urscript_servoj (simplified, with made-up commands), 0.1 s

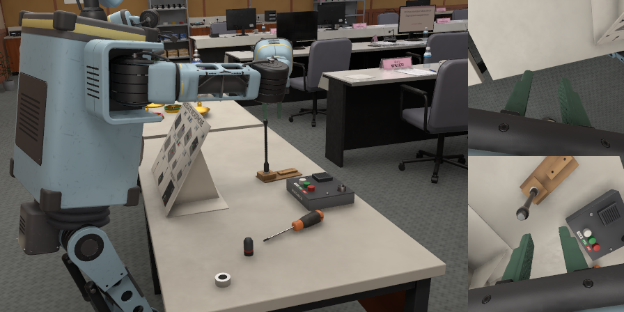R joints 97 21 -76 74 80 -99 5, 556 -120 237, 0 0 -100, 73 -69 0, 34. L joints 118 70 -89 106 -82 102 166, 422 402 331, 1 0 -100, -76 -65 -1, 34. Torso joints 492. Base. Camera -423 -1217 608, 56 76 -33, 79 -61 -4
right: servoj([1.6869, 0.3585, -1.3320, 1.2942, 1.4029, -1.7278, 0.0943])
right: rq_move(177)
left: servoj([2.0550, 1.2290, -1.5549, 1.8446, -1.4257, 1.7750, 2.9050])
left: rq_move(176)
set_torso([0.492])
set_base([0.000, 0.000, 0.0000])

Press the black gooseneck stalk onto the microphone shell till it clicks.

right: servoj([1.7310, 0.2636, -1.3165, 1.2097, 1.4127, -1.7628, 0.0891])
left: servoj([2.0556, 1.2284, -1.5544, 1.8458, -1.4251, 1.7752, 2.9069])
set_base([0.000, 0.000, -0.0002])
